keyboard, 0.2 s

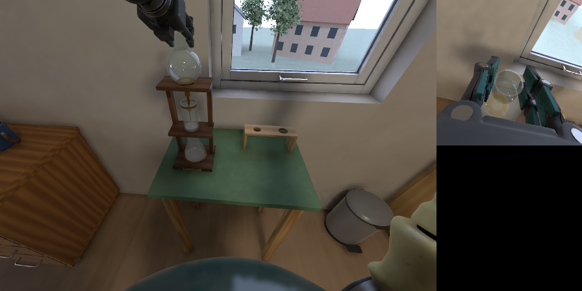R -102 82 534, 8 50 86, 100 0 -9, 43. Camera 1360, 0 67 74, 100 0 0

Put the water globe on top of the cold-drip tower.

> a1 x9
